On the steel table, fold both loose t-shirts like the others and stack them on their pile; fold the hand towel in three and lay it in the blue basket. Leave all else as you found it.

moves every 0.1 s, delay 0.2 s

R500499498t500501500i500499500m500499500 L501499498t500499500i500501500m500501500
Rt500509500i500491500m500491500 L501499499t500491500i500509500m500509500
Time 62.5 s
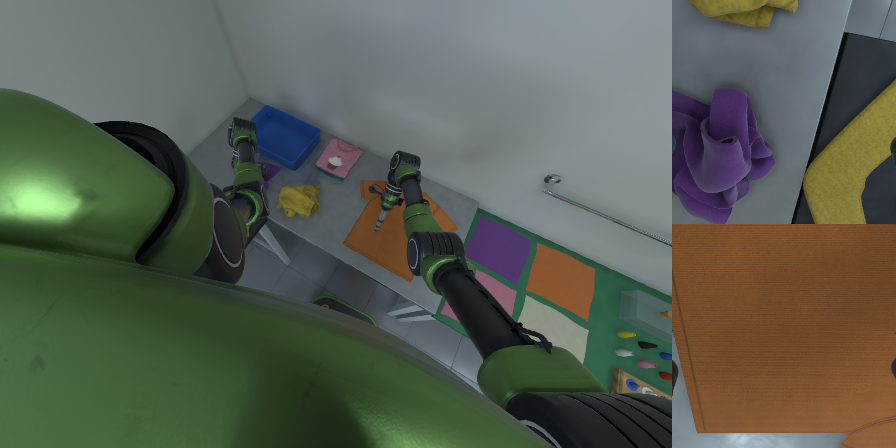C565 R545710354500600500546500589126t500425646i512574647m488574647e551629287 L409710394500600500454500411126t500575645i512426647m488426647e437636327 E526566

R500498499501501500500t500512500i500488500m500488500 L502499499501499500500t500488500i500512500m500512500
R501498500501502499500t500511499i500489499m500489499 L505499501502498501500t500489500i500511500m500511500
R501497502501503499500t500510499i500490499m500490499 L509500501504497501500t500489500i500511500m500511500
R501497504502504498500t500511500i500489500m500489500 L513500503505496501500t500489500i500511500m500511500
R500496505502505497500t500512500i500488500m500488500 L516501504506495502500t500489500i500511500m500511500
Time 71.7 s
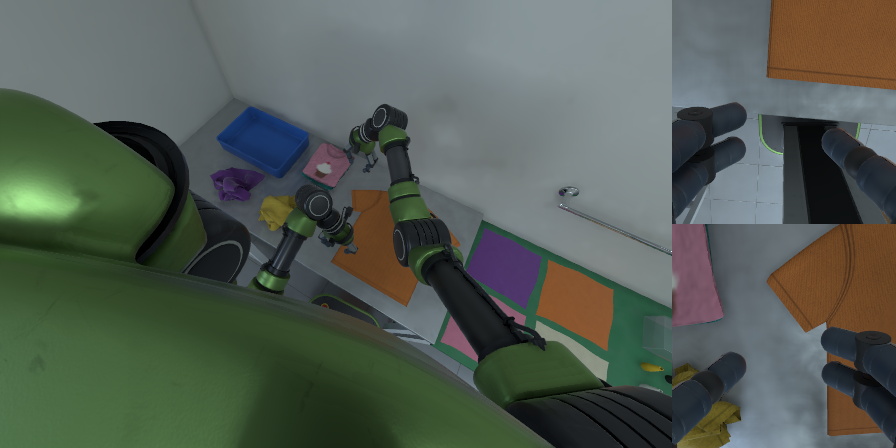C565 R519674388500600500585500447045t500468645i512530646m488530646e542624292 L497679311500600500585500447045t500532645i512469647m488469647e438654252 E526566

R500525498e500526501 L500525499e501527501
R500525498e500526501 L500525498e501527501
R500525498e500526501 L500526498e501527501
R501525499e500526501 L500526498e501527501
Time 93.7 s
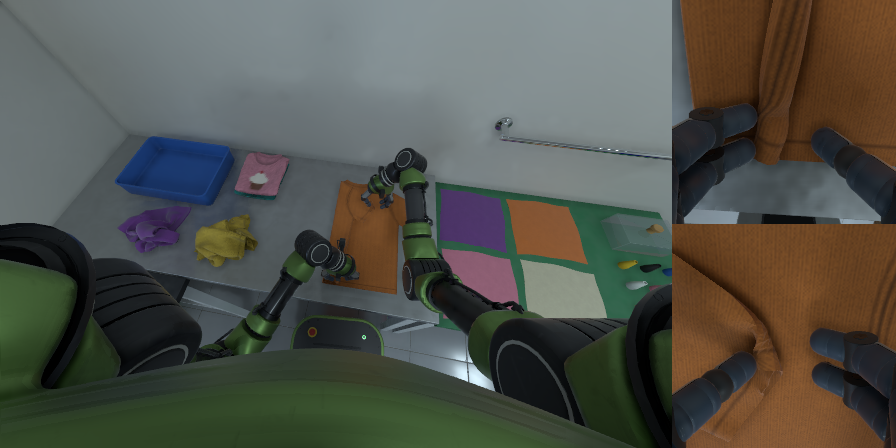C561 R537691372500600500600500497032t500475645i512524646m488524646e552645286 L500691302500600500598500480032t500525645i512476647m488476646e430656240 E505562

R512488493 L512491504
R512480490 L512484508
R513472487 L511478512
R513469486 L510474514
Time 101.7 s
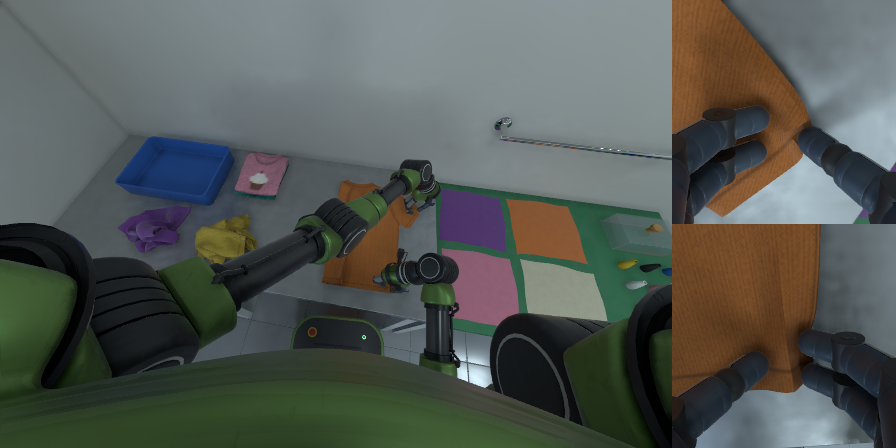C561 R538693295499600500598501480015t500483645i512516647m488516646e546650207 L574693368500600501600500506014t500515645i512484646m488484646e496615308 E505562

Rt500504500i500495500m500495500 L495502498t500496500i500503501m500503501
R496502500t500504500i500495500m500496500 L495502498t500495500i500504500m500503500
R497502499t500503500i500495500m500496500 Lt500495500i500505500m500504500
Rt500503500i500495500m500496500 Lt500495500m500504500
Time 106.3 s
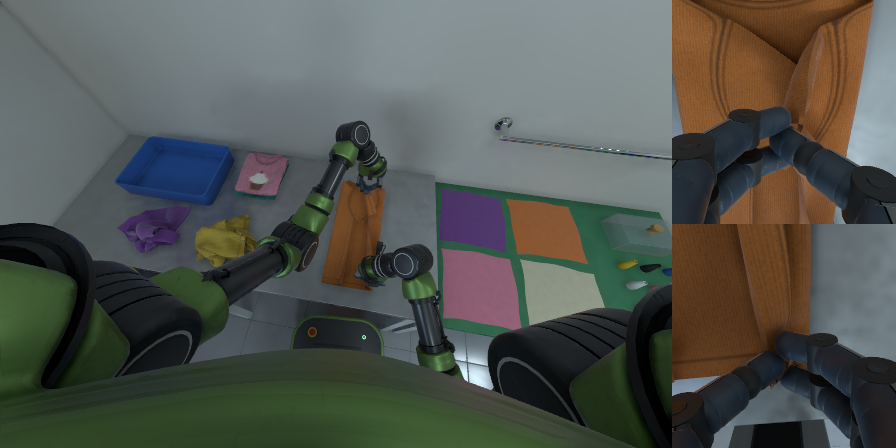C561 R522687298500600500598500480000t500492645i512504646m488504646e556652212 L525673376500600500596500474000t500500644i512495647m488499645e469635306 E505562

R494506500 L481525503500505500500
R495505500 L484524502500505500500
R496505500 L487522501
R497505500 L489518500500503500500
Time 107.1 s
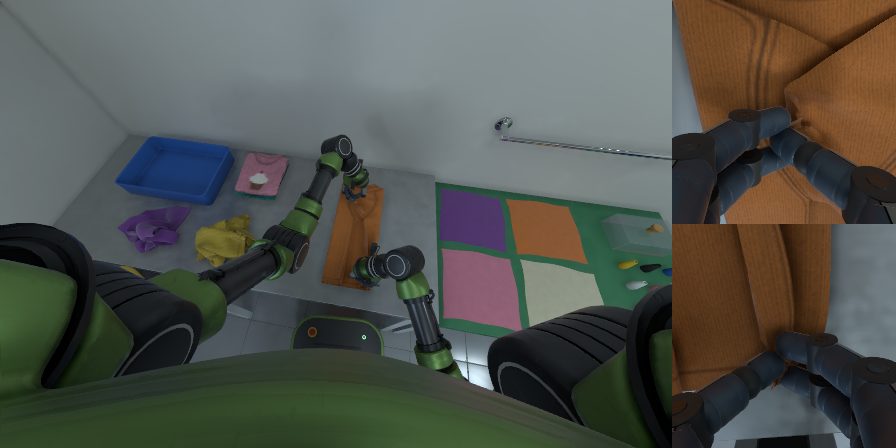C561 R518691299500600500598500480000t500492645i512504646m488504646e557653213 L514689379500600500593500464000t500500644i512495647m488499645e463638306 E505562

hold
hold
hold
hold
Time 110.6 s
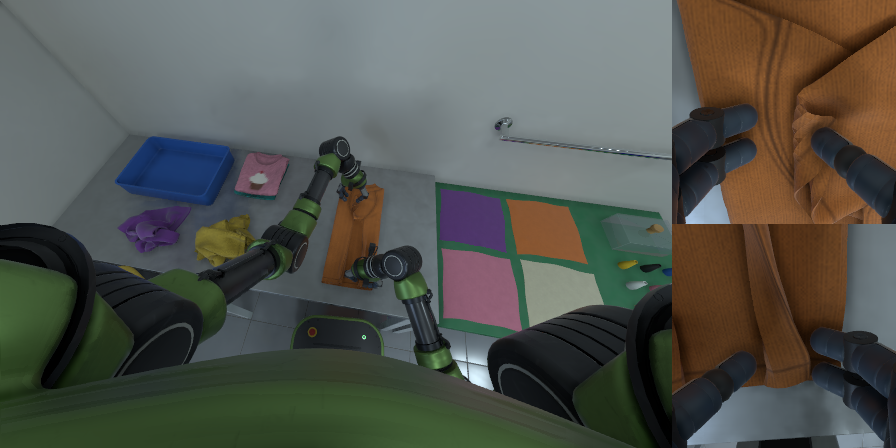C561 R517691299500600500598500480033t500474646i512524647m488524646e558653214 L512690379500600500593500464032t500525645i512476647m488476647e462638306 E505562

R490499501 L492499500
R487499501 L491500500
R485499501 L489500500
R483500501 L487500501
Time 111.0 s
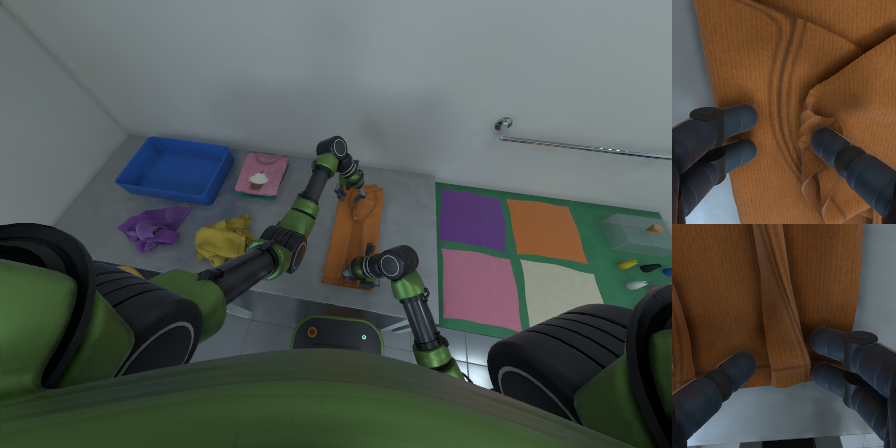C561 R515692299500600500598500480033t500474646i512524647m488524646e558653215 L510690380500600500593500464032t500525645i512476647m488476647e461638306 E505562

R484500502 L486499502
R485499502 L486499502
R489498502 L486498502
R492496502 L486495502
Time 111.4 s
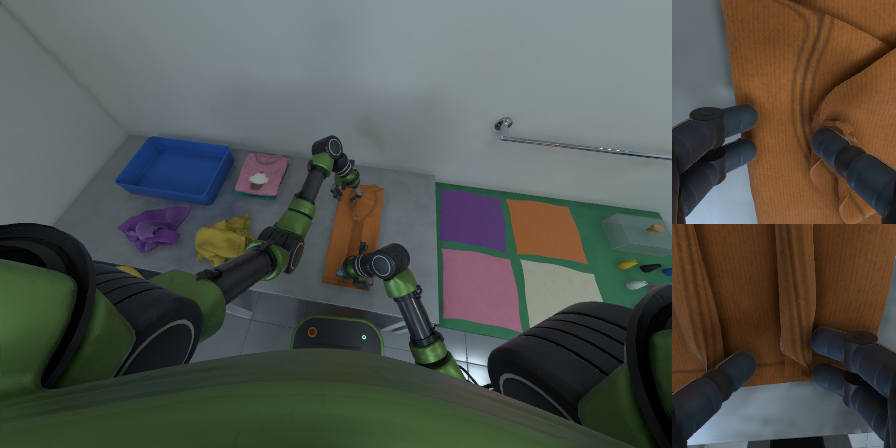C561 R509692300500600500598500480033t500474646i512524647m488524646e559654219 L506690380500600500593500464032t500525645i512476647m488476647e459639306 E505562

R495491503 L487489504
R496485504 L487482505
R498480505 L487475506
R498477505 L487471507
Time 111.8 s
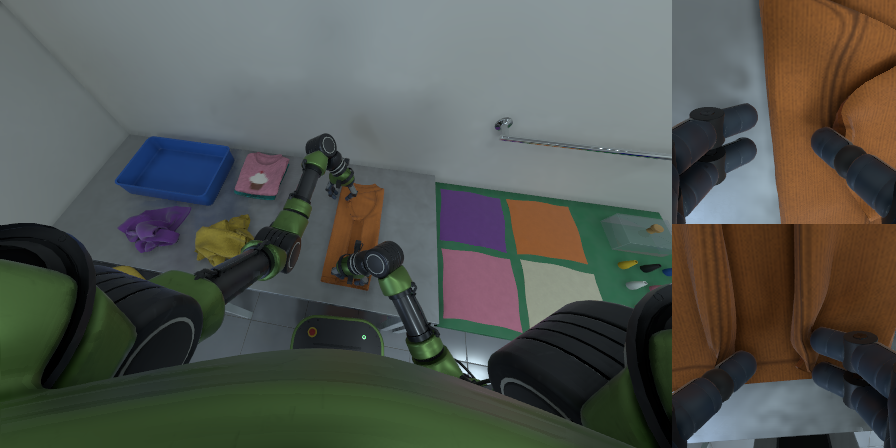C561 R507690301500600500598500480033t500474646i512524647m488524646e559655222 L501688382500600500593500464032t500525645i512476647m488476647e458639306 E505562

R499479504 L490474506
R499484503 L493480504
R500491501 L497489502
hold
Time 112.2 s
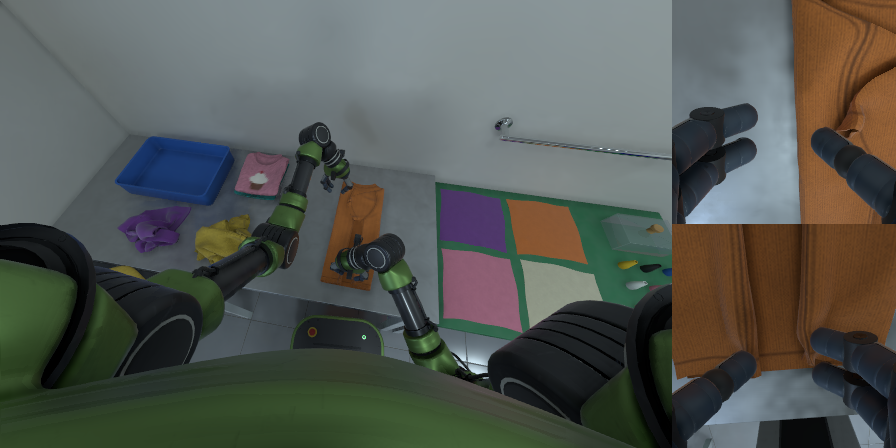C561 R506683303500600500598500480033t500474646i512524647m488524646e557655225 L497680384500600500593500464032t500525645i512476647m488476647e457637308 E505562

hold
hold
L499499499
hold
Rt500503499i500497499m500499500 L499499498t500498500i500502500m500502500
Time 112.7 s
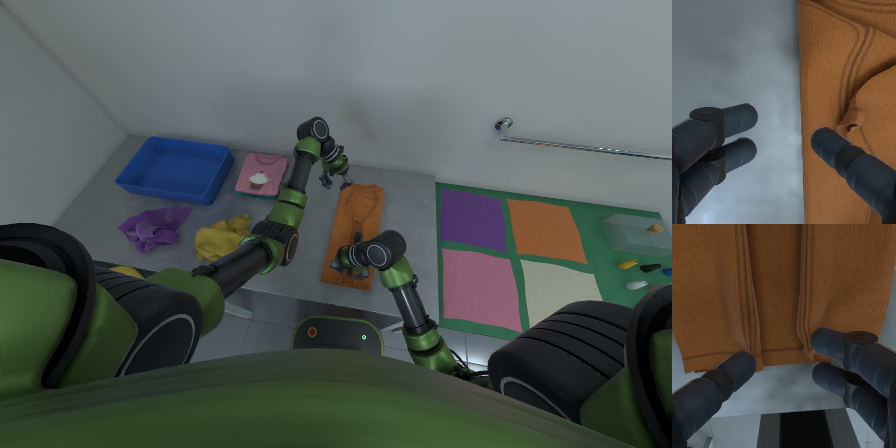C561 R506681303500600500598500480033t500474646i512524647m488524646e557656226 L497677385500600500593500464032t500525645i512476647m488476647e457637309 E505562

Rt500507498i500494498m500495499 L498499496t500493498i500506498m500506498
R501500498500502500500t500503499i500497499m500498500 L496499492500498500500t500497499i500503499m500503499
R502500498500504500500t500506498i500495499m500495499 L494499488500496500500t500492498i500506498m500507498
R504500497501506501500t500498501i500502501m500501501 L491500482500494500500t500502501i500498501m500498501
R505500496501508501500 L488500477500493499500
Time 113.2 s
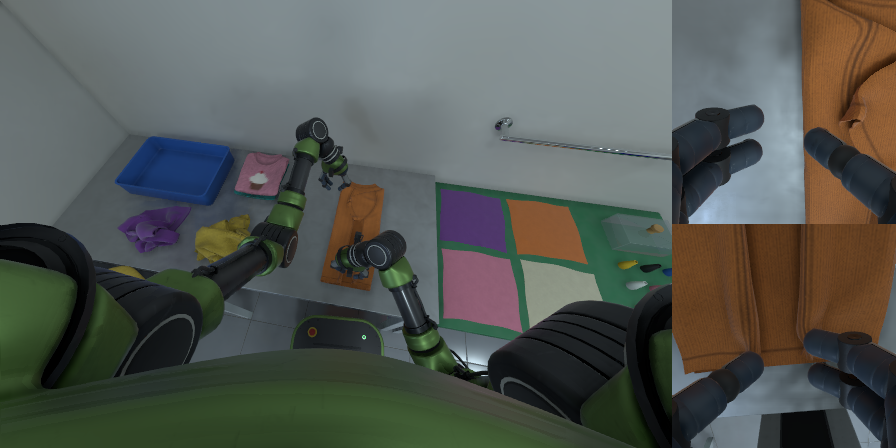C561 R506681303500600500598500479024t500479644i512520646m488521646e557656226 L496677383500600500594500465024t500521644i512480646m488480646e456637308 E505562

R507501495501510501500 L485500471500491499500
R507501495501512501500 L483500466500489499500t500502501
R508502495501513502500 L483500461500487499500
R509501495501514502500 L483501458500486499500
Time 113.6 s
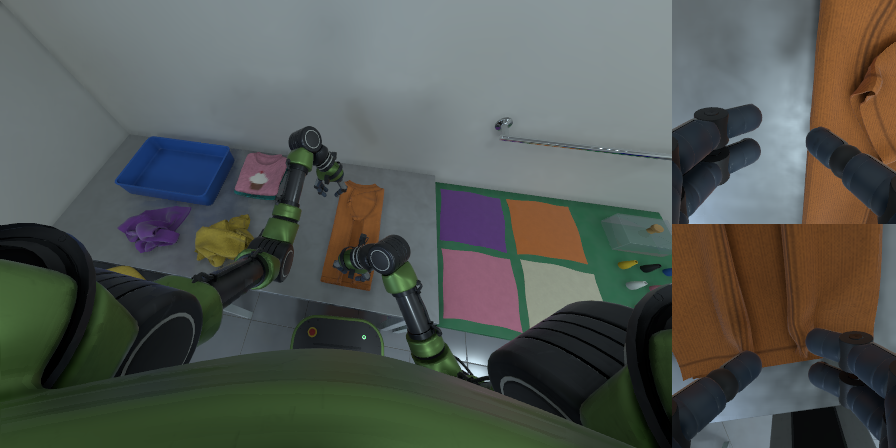C561 R509682302498600501595502467027t500477645i512522647m488522647e559655221 L491677374501600500597499475027t500522645i512478646m488478646e452645298 E505562

R509501495501514502500 L484501457500486499500
R509501495502514501500 L486501457499485499500
R509502495502515501500 L488501457499485499500
R509502495502515502500 L490502457499485499500
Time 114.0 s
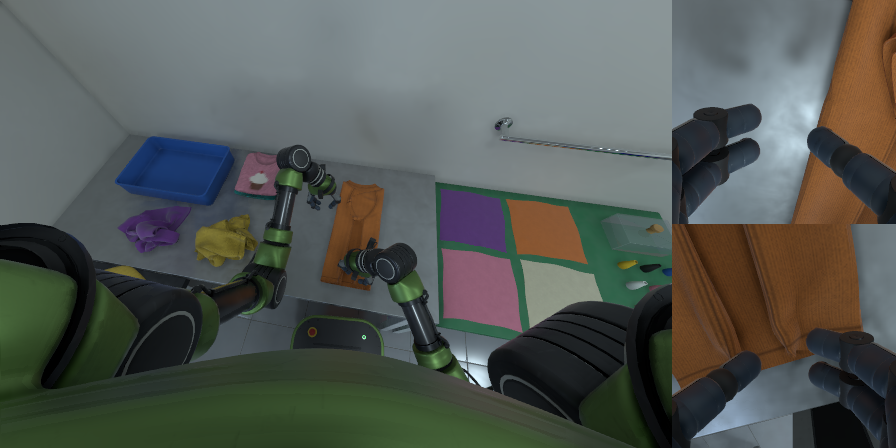C561 R512682301496600503588504452027t500477645i512522647m488522647e561653215 L485678360503600501600497492028t500523646i512478646m488478646e447652282 E505562

R510502494501515502500 L492502457500486499500
R510502494501514502500 L494502457500487499500
R509501494501514501500 L496502457500487499500
R509501495501514501500 L498502456500487499500
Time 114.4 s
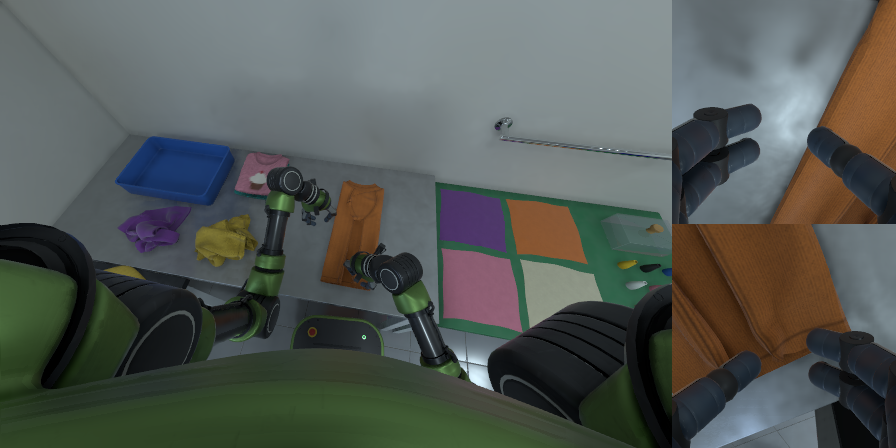C561 R515683299495600505578507438027t500477645i512522647m488522647e564650209 L482678346504600501599496509028t500523646i512478646m488478646e443656266 E505562

R508501495502513501500 L499503457500487498500
R508501496502512502500 L501504457501488498500
R506501496501510501500 L502505457501488498500
R505501497501508501500 L504505457501488498500
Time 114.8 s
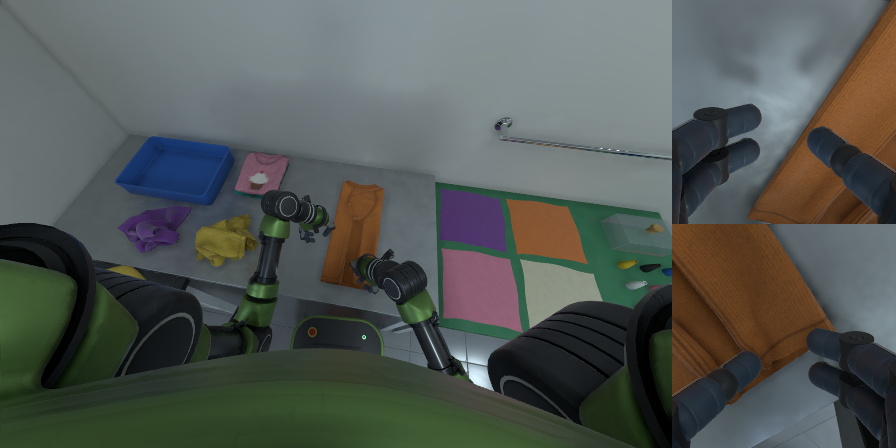C561 R518683298494600507567509426027t500477645i512522647m488522647e567648204 L481680331506600502597494524028t500523646i512478646m488478646e439657249 E505562

R504501497501506500500 L506505458500488498500
R503500498500504500500 L507505459500488498500
R501500499500503500500 L508505462501489498500
L508505466501490498500
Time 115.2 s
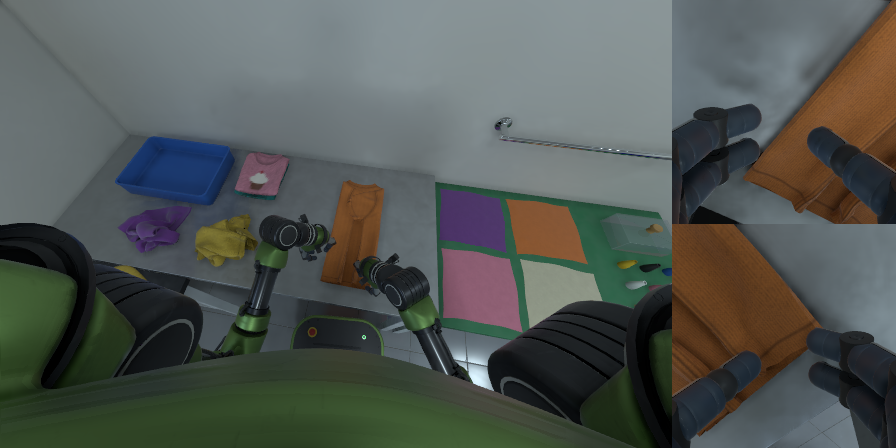C561 R519684297494599508561510421027t500477645i512522647m488522647e568646202 L483681317507600503592492538028t500523646i512478646m488478646e432654233 E505562

R500500499 L508505472501492498500
L508504477500493499500
L506503483500495499500
L504502488500496499500
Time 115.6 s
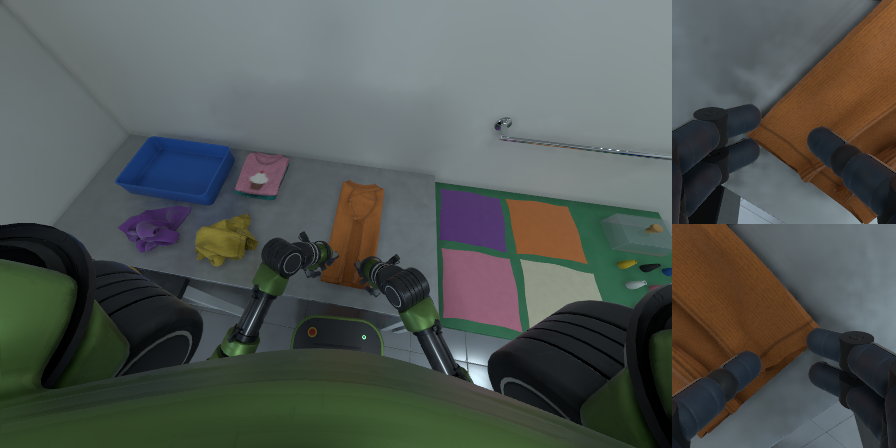C561 R519684297494599508559510420027t500477645i512522647m488522647e569646202 L485683307509599505587490548028t500523646i512478646m488478646e423651224 E505562

L502501493
hold
hold
hold
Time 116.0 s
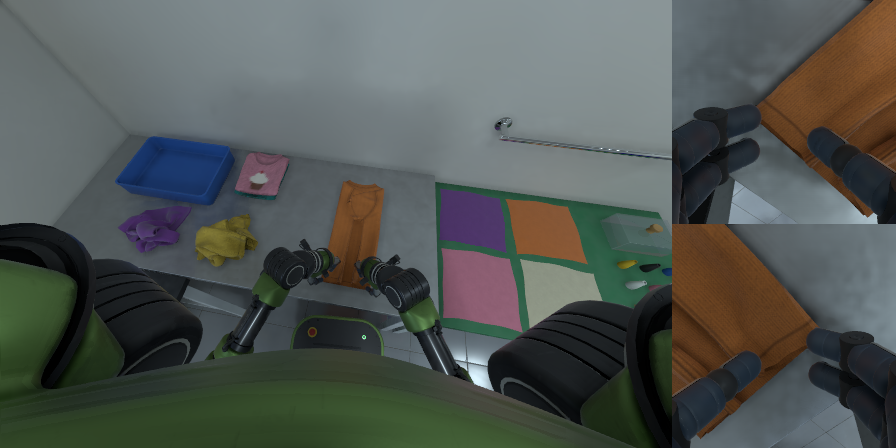C561 R519684297494599508559510420027t500477645i512522647m488522647e569646202 L486684304509599505586489551028t500523646i512478646m488478646e419649222 E505562

hold
hold
R500500500 L501501500
R500500501
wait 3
R500502500 L501502500
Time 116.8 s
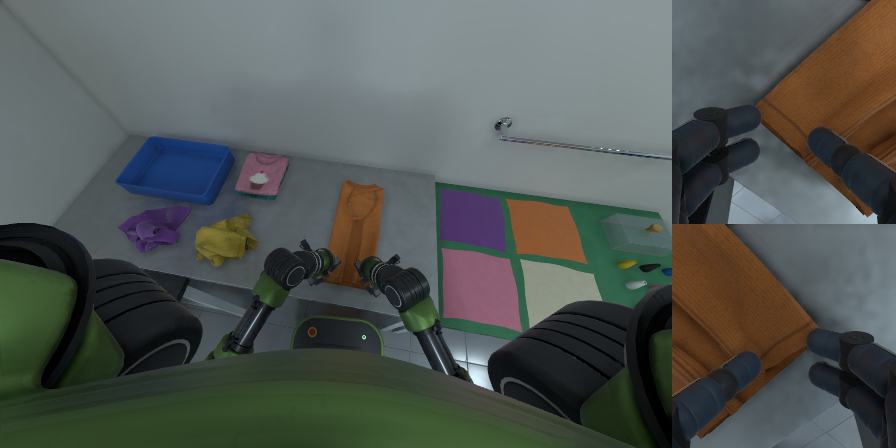C561 R519684297494599508559510420027t500477645i512522647m488522647e568646202 L487684304509599505586489551028t500523646i512478646m488478646e419649222 E505562

R500504500 L501504500
R500508500 L501508501
R500512500 L500512501
R500515500 L500515500
R499516500 L501516500
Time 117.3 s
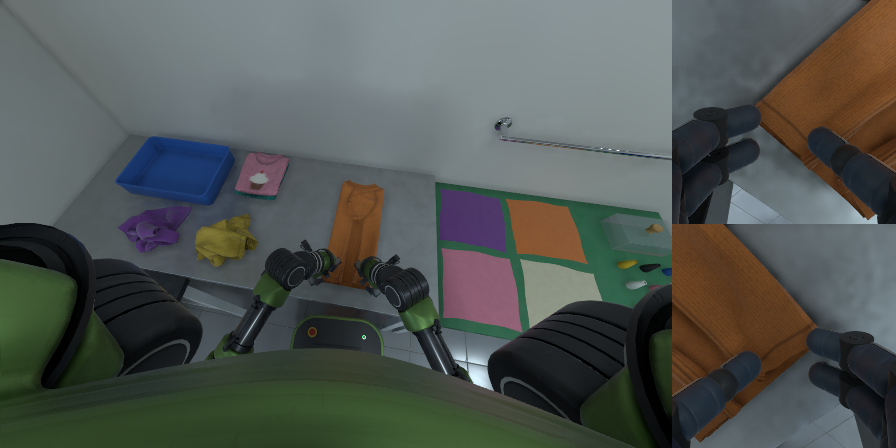C561 R519686298494599508559510420027t500477645i512522647m488522647e568646202 L487686304509599505586489551028t500523646i512478646m488478646e419649222 E505562

R499516501 L501516500
R499515501 L501514500
R499512501 L501512500
R500508500 L501508500
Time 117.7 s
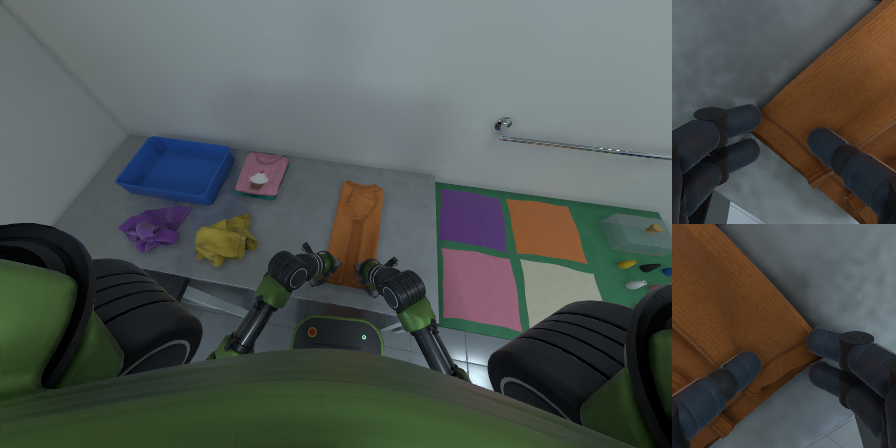C561 R519691298494599508559510420027t500477645i512522647m488522647e569646201 L487691304509599505586489551028t500523646i512478646m488478646e418649222 E505562

hold
R500504500
hold
hold
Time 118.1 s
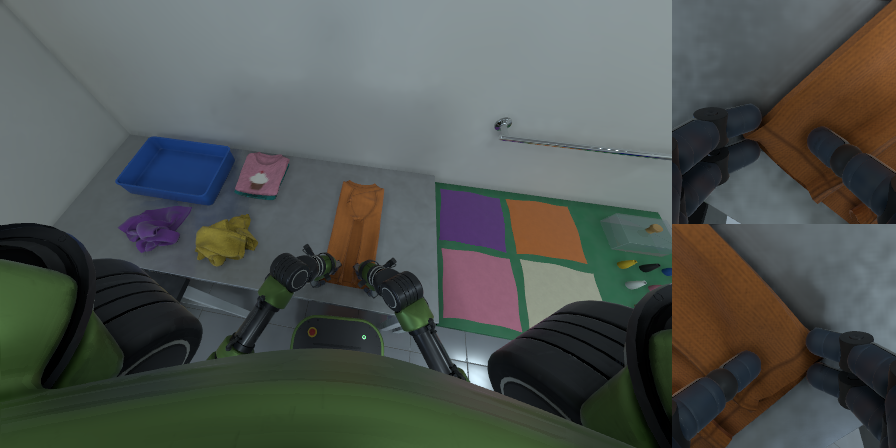C561 R519693298494599508559510420026t500477645i512521646m488521646e569646202 L488693304509599506586489551027t500523646i512478646m488479646e418649222 E505562

R499504501t500505500i500496500m500497501 L501502501t500495500i500504501m500504501
hold
R498504502i500496500m500497501 L502503502t500495500i500504500m500504500
R498503503t500505500i500497501m500497501 L503503502t500495500i500505500m500505500
R498503503i500497501m500498501 L503503503t500495500i500505500m500505500
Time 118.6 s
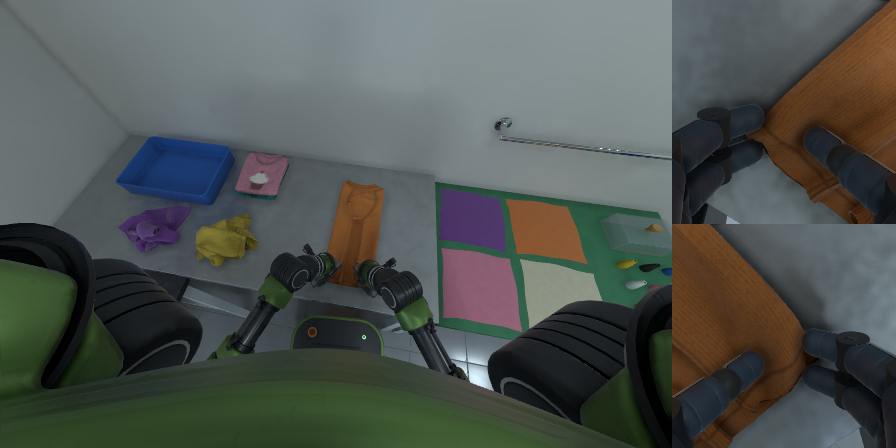C561 R519693298494599508559510420020t500481645i512518646m488517646e569646202 L488693305509599506586489551022t500520646i512481647m488481647e419649223 E505562

R498503503t500505500i500497501m500498501 L503502502t500495500i500504500m500504500
R498503503t500505500i500496500m500497501 L503502502t500495500i500505500m500505500
R498503503t500505500i500496500 L503502502t500495500i500505500m500505500
R498503503t500505500i500496500m500497501 Lt500495500i500505500
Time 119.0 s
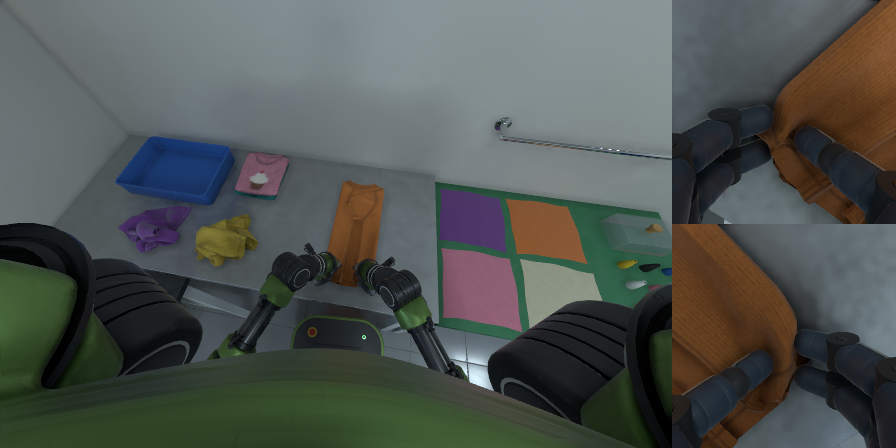C561 R518693299494599508559510420010t500486645i512513646m488512646e568647203 L489693305509599506586489551010t500514646i512486646m488487646e419650224 E505562

Rt500505500i500496500m500497501 L501503501t500495500i500505500m500505500
Rt500505500i500496500m500497501 Lt500495500i500505500m500505500
Rt500500499i500495500m500496500 L500503500t500501500i500506500m500505500
R500504500i500494500m500495500 Li500507499m500506499
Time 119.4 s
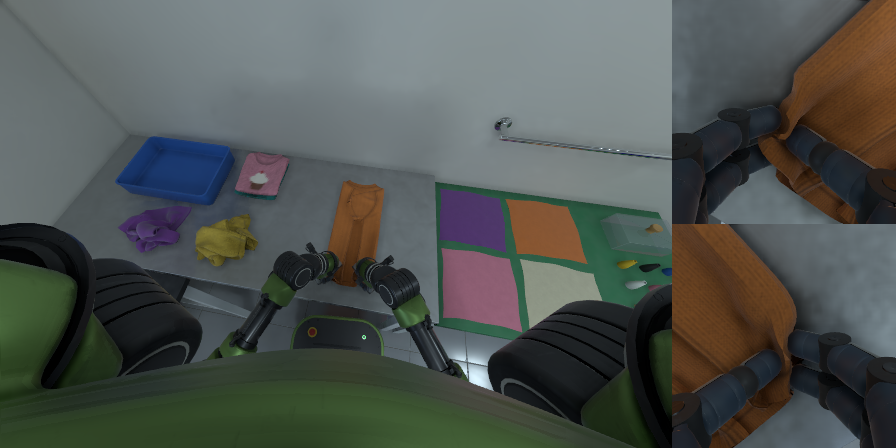C561 R517693300494599509559511420002t500490646i512510647m488509646e568647204 L490693306510599506585488551001t500509646i512491647m488491647e419650225 E505562

Ri500494500m500495500 Li500508499m500507499
Rt500501500i500494500m500495500 Lt500498500i500503499m500502499
Rt500501500i500494499m500495500 Lt500491497i500507497m500506497
Rt500505498i500496498m500497499 Lt500485493i500511494m500511494
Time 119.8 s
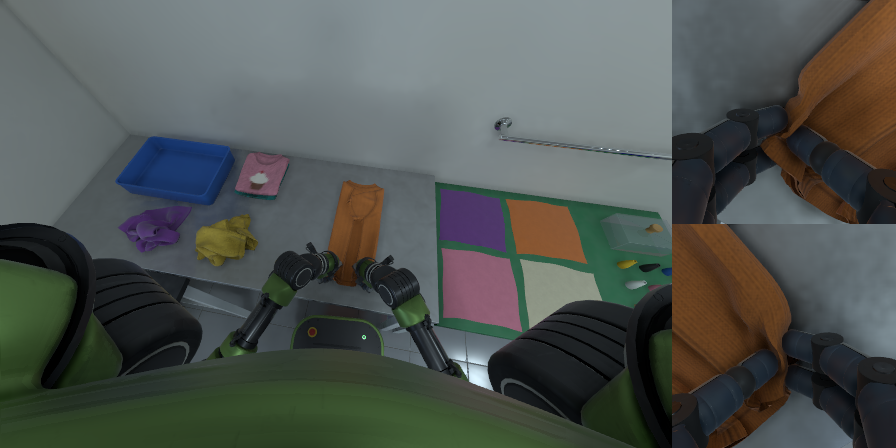C561 R517693300494599509559511420001t500488646i512506647m488505647e568647204 L490693306510599506585489551000t500511646i512494648m488495647e419650225 E505562

Rt500513495i500491495m500492496 Lt500482491i500515492m500514493
Rt500519491i500486493m500488493
Rt500520491m500487493 Li500514493
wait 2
R501503500 L499502500
R501502501 L499501501
R501499502 L499498501
R501496503 L500495502
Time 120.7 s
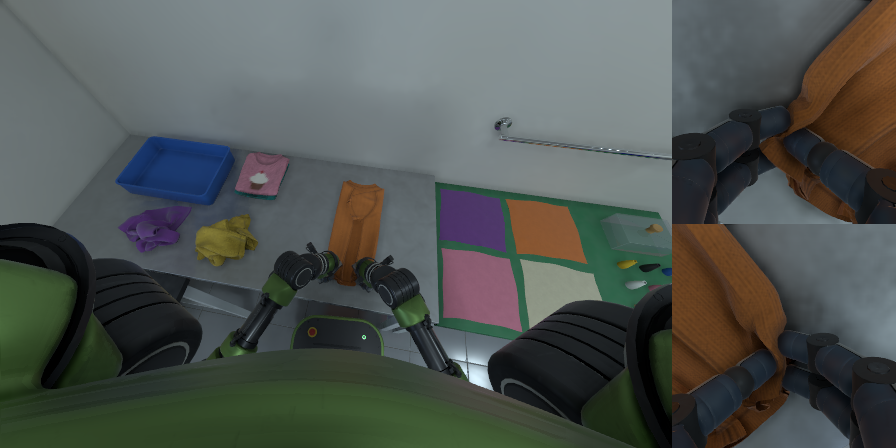C561 R517693300494599509559511420000t500487646i512504647m488504646e568647204 L490693306510599506585489551000t500509645i512495647m488496646e419650225 E505562

R501492504500501500500 L500491504500499501500
R501487505 L501487506
R501483507500501500500 L501483507
R501480508500501500500 L502480509500499500500
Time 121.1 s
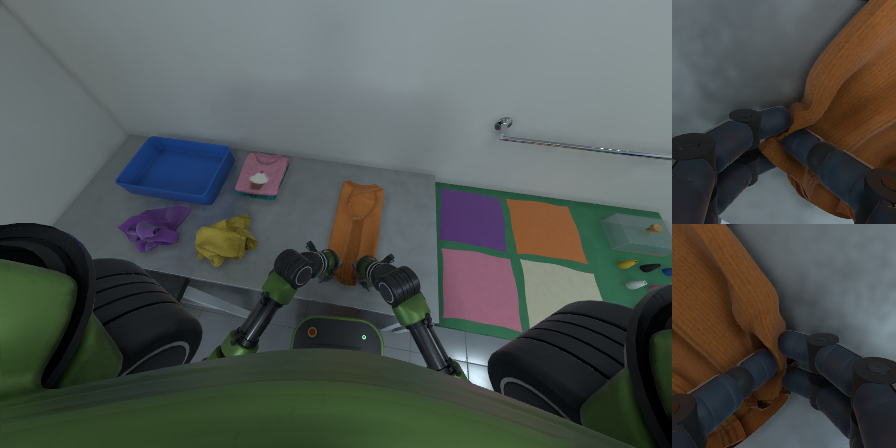C561 R518691301494599509559511420000t500487646i512505647m488504646e567648205 L490691307509599506585489551000t500508645i512495647m488496646e420651226 E505562

R502477511499502500500 L502477511499498500500
R503474513 L503474513
R504471516499502499500 L503472516499498501500
R504469518500502499500i500485493 L504469519500498501500
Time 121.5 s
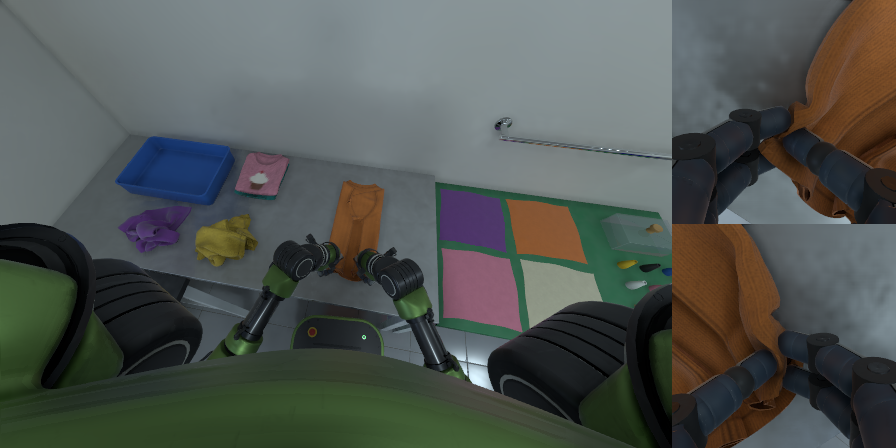C561 R519683305494599508557510419000t500487646i512505647m488504646e564650209 L491683310509599505584490553000t500508645i512495647m488496646e424653230 E505562

R504468521500503499500 L504468522500497501500
R504467524 L505467524
R505467527499503500500 L505467526500497500500
R506468528 L506468528
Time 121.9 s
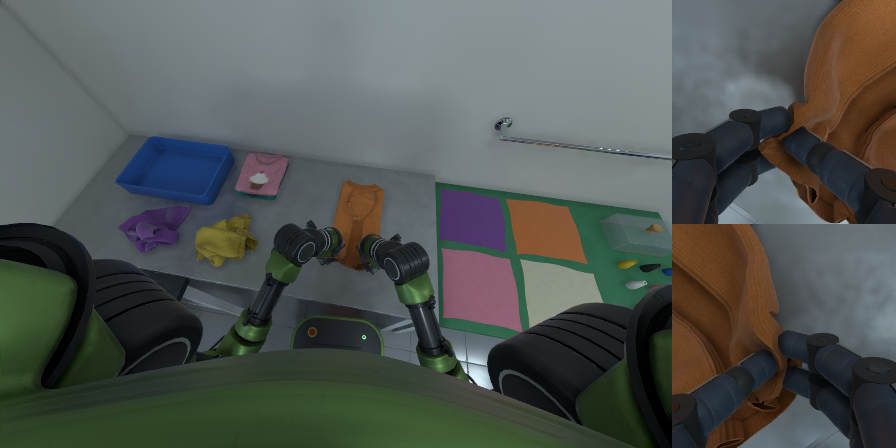C561 R520674311495600508556510417000t500487646i512505647m488504646e560653215 L492674316508600505583490555000t500508645i512495647m488496646e429655236 E505562

R506471530499503500500 L506470530500497501500
R506473531500503499500 L506473531499497501500
R506476532500503499500 L506475532
R507477532 L506478532500497500500
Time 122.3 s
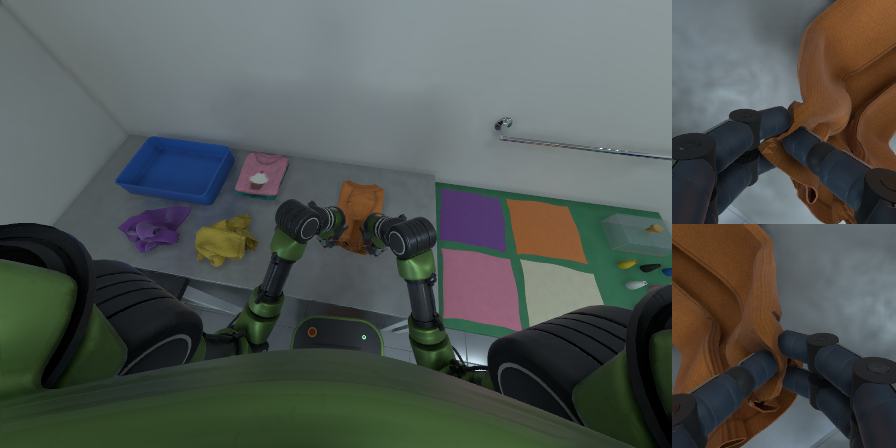C561 R522663322495600507553509415000t500487646i512505647m488504646e552657234 L495662327507600505581491558000t500508645i512495647m488496646e440657253 E505562

R507480533500502500500 L507481533
R507483534500503500500 L507483534500497501500
R507487535 L507486535
R507490535500503499500 L507489536500497501500
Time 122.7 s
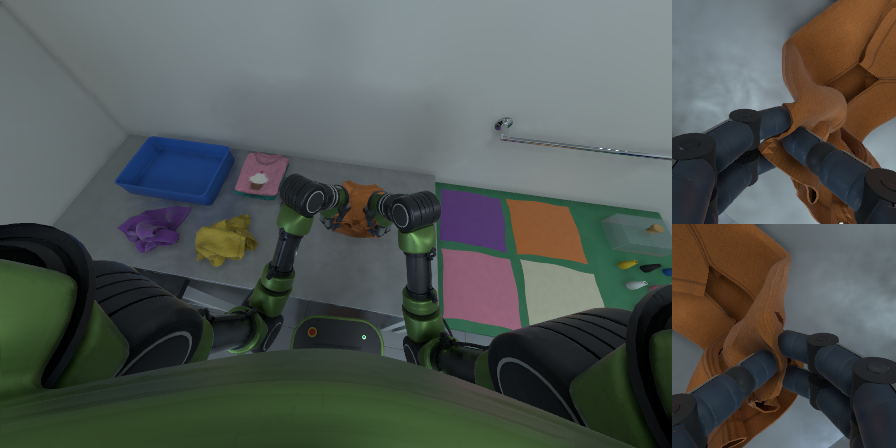C561 R525656333495600507550509414000t500487646i512505647m488504646e549657249 L497656339507600505580492560000t500508645i512495647m488496646e448656267 E505562

R507493535500503499500 L507493535500497500500
R507496535500503499500 L507496535500497500500
R507500535500503500500 L507500535
R507503535 L506503535501497500500
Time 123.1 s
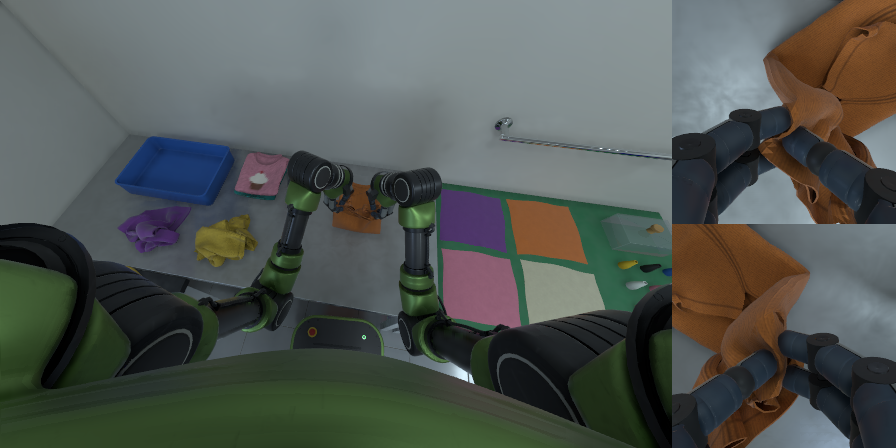C561 R528653345496600507547507412000t500487646i512505647m488504646e547655261 L500653351506600504578493563000t500508645i512495647m488496646e453653278 E505562

R507506534500502500500 L506506535501497500500
R507509534500503499500 L506509534501497500500
R507512533 L507512533500498500500
R507515532500503500500 L507516532500498500500
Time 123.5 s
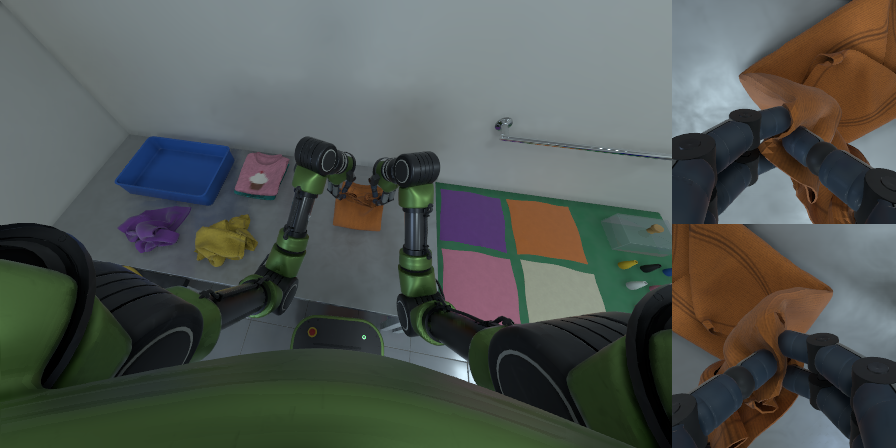C561 R530655358497600506545507411000t500487646i512505647m488504646e547652270 L502655363505600504575493565000t500508645i512495647m488496646e456650285 E505562

R507518531501503500500 L506518531500497501500
R506521530500503500500 L505521530
R506523528 L505523529501497500500
R505525527500502499500 L505526528501497500500
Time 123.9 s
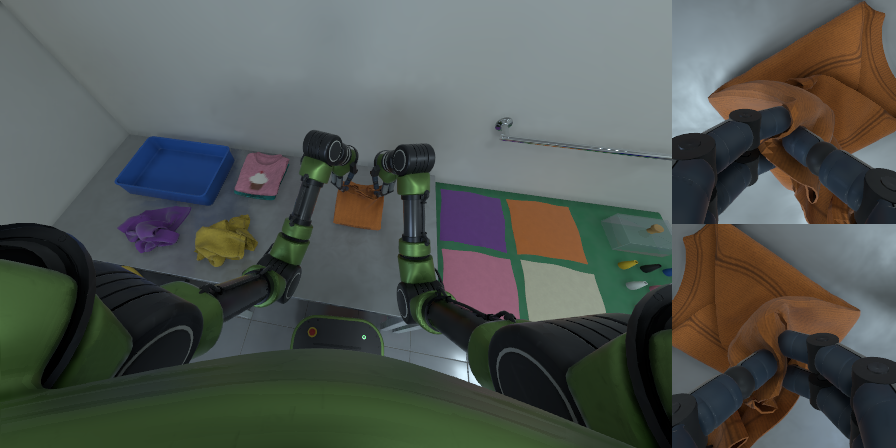C561 R533661369497600505542506409000t500488646i512505647m488504646e547650275 L505661374504600504574494567000t500508645i512495647m488496646e458647291 E505562

R505527525501503499500 L505527526501497500500
R504528523501503500500 L504528523
R504528520501503500500 L504527520500498500500
R504527517 L503527517500498500500
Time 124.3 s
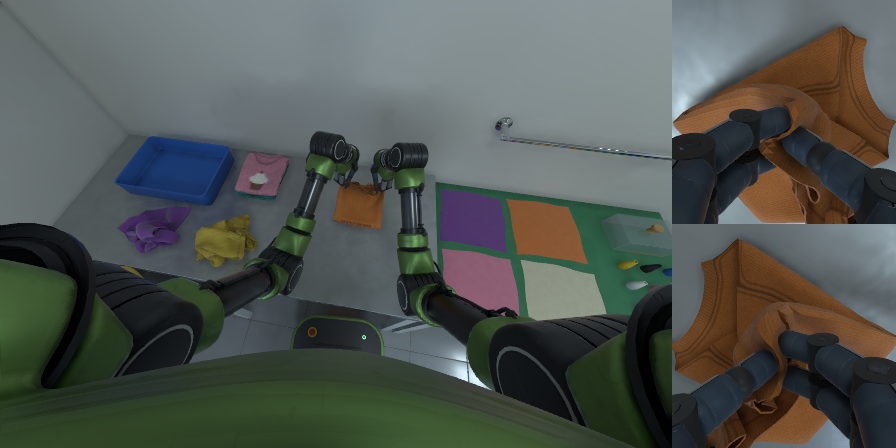C561 R535671378498600505539505408000t500488645i512505647m488504646e548649279 L507670384504600504572494570000t500508645i512495647m488496646e459645295 E505562

R504525515500502500500 L503525515501498500500
R503523512 L502522512501498500500
R502520509500502500500 L502520509
R501517507 L501517507500498500500
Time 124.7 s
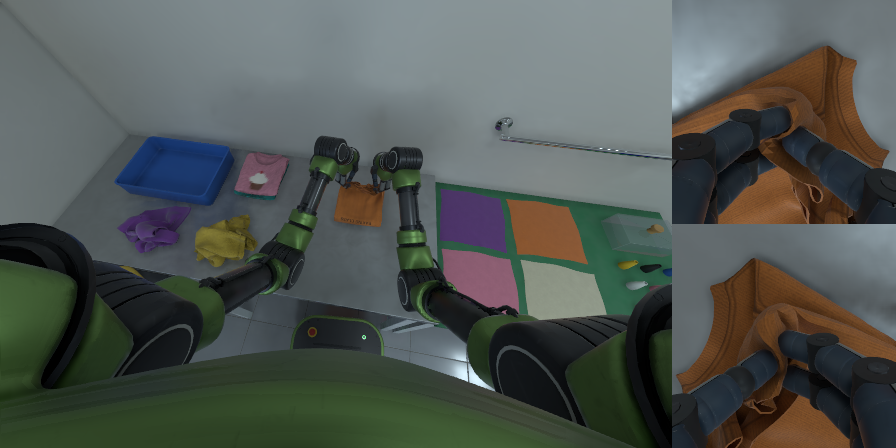C561 R537680384498600505537505407000t500488645i512505647m488504646e548648281 L508680390504600504570495571000t500508645i512495647m488496646e460643297 E505562

R501514506 L501514506
R501511504 L501511505
R500508503 L501508503
R500505502501501500500 L500505501
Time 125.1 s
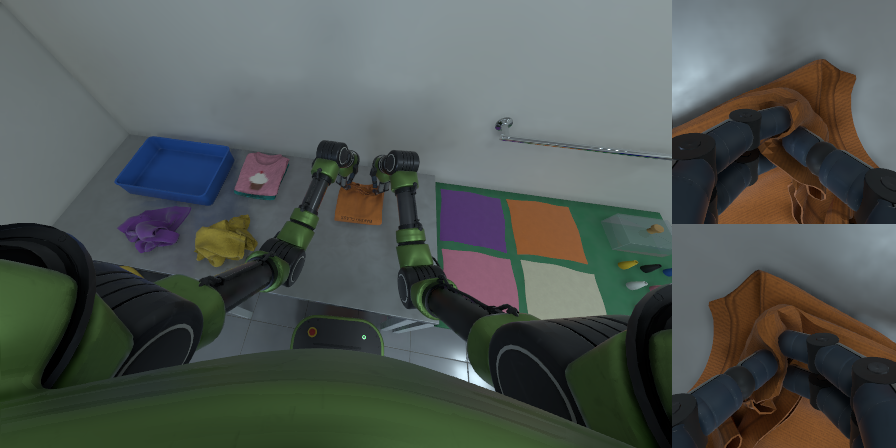C561 R537685386498600505536505407000t500488645i512505647m488504646e548647282 L509685392503600504569495572000t500508645i512495647m488496646e460643298 E505562

L500502500
hold
hold
hold
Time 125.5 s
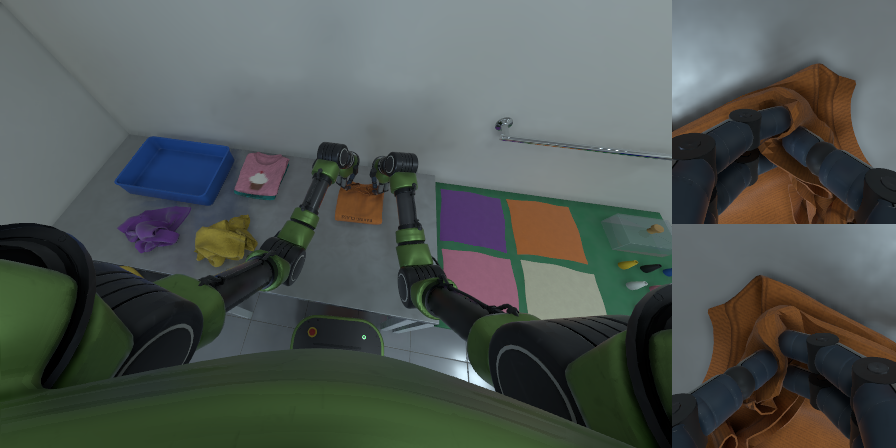C561 R537687387498600505535506407000t500488645i512505647m488504646e548647282 L509687393504600504569495572000t500508645i512495647m488496646e460642299 E505562

hold
hold
R500499498
hold
L499499498
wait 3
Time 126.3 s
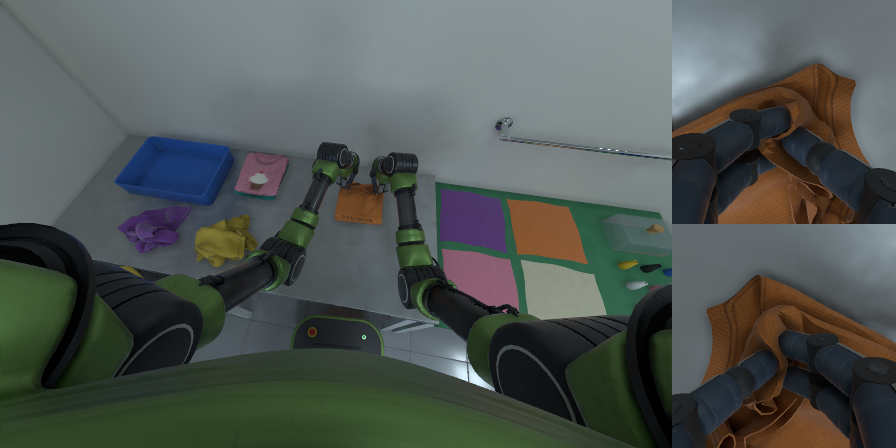C561 R537687387498600505535506407000t500488645i512505647m488504646e548647282 L509687393504600504569495572000t500508645i512495647m488496646e460642299 E505562

hold
R499497498 L500498498
R499495497 L500495497
R499492494500499500500 L499492494
R498488492 L498487492500501500500
R498483488500498500500 L498483488
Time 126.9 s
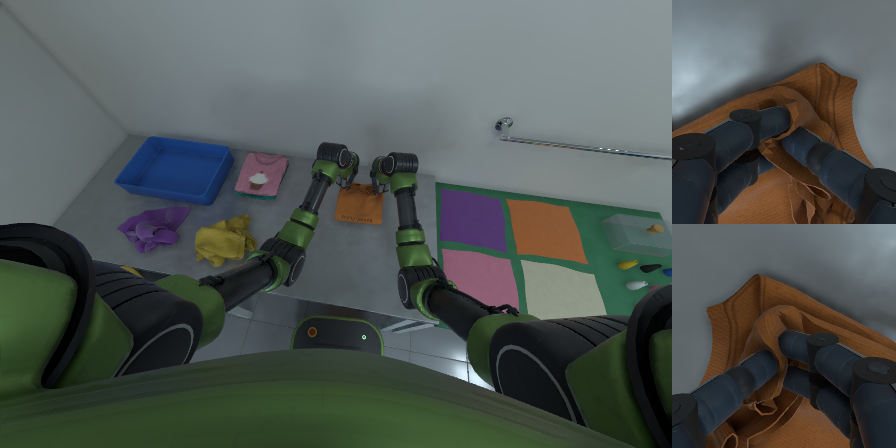C561 R537686386498600505535506407000t500488645i512505647m488504646e548648282 L509686392504600504569495572000t500508645i512495647m488496646e460643298 E505562

R497479485 L497479485500502500500
R497475481500498500500 L497476481500502500500
R496473479500498500500 L496473478501502500500
R496472477500497500500 L496471476501503499500
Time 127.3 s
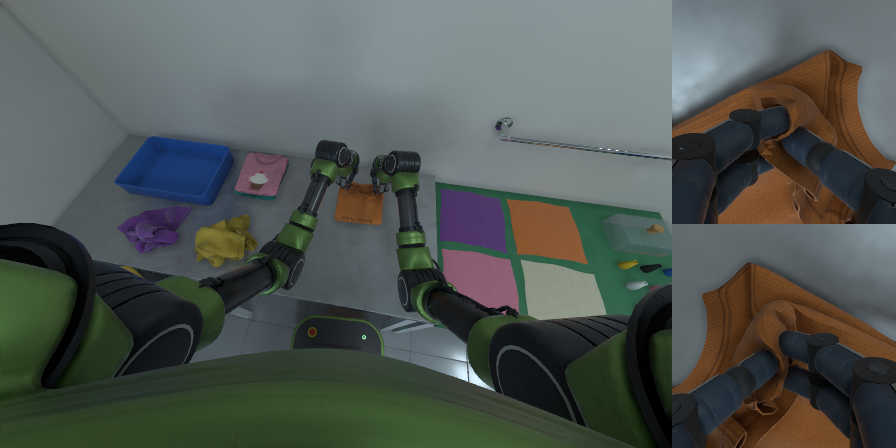C561 R536680382498600506537506407000t500488645i512505647m488504646e548649279 L508680388504600504570495571000t500508645i512495647m488496646e459644296 E505562

R496473475500497500500 L495473474
R495475474 L495475474500503499500
R495478473500498500500 L495479473
R495482471500498500500 L495481471500503500500
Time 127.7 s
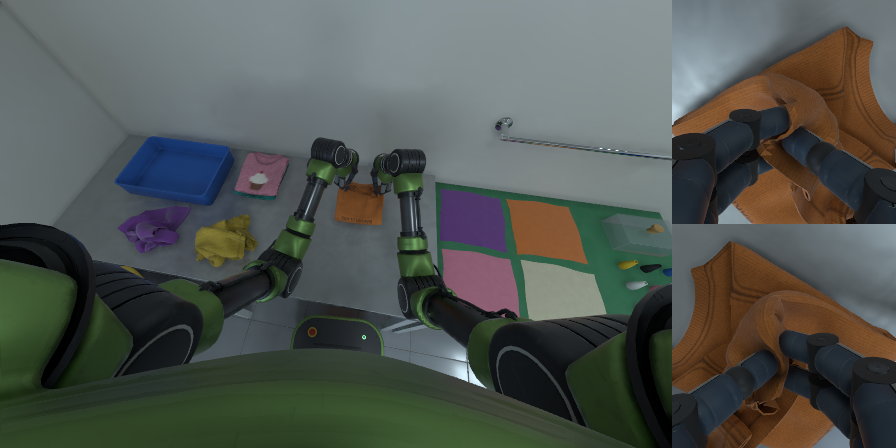C561 R535672376498600506539507408000t500488645i512505647m488504646e548650276 L507672382505600505572493569000t500508645i512495647m488496646e458647292 E505562

R495483469500497500500 L494484469
R494485466 L494485466500502500500
R493486463500498500500 L493486463499502500500
R493487461500498500500 L493487461499502500500
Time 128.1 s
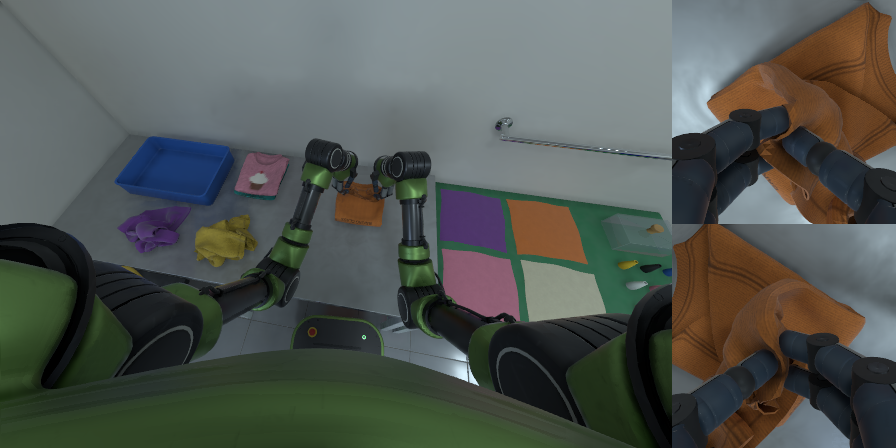C561 R533665365497600507542507410000t500488645i512505647m488504646e548653269 L504665371505600505574492567000t500508645i512495647m488496646e456650285 E505562

R493488460500498500500 L493488460499502500500
R493488460499498500500 L493489460499502501500
R493490462499498500500 L493489462500502501500
R494491466499498500500 L493491466500502500500
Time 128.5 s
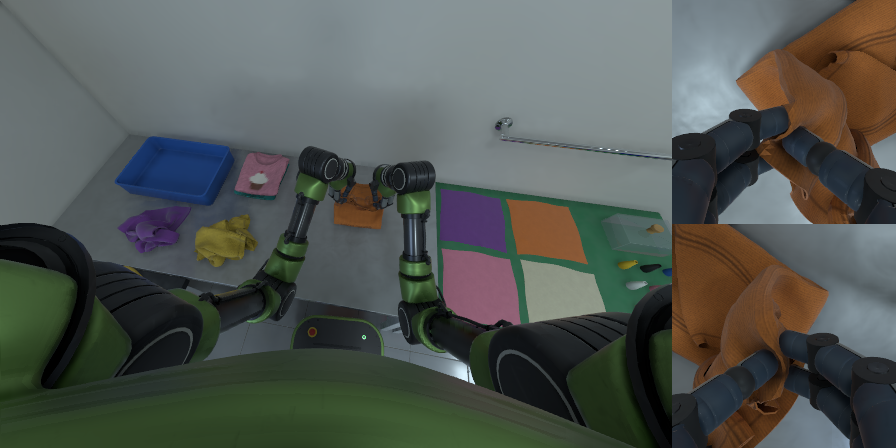C561 R530660352497600507544508411000t500488645i512505647m488504646e548655261 L502660358506600505575492565000t500508645i512495647m488496646e453653278 E505562

R494493470499498500500 L495493470500502500500
R495494477500498500500 L496495477499502500500
R497497484500498500500 L497496484499502500500
R499499495 L499499494499501500500
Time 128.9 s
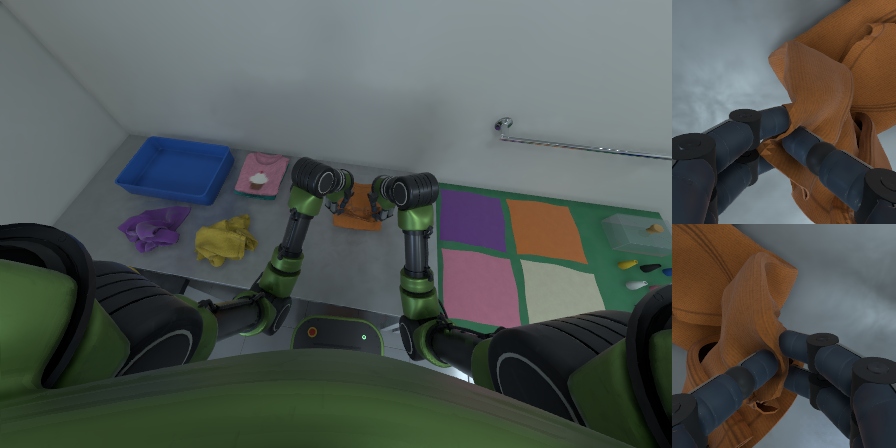C561 R528658341497600506546507412000t500488645i512505647m488504646e548656254 L500657347505600505577492564000t500508645i512495647m488496646e450655271 E505562

R501502503499500501500 L501502503500499500500
R502505513499502501500 L502505513
R504508520 L503508520500498500500
R505510526500503500500 L504510526500498500500
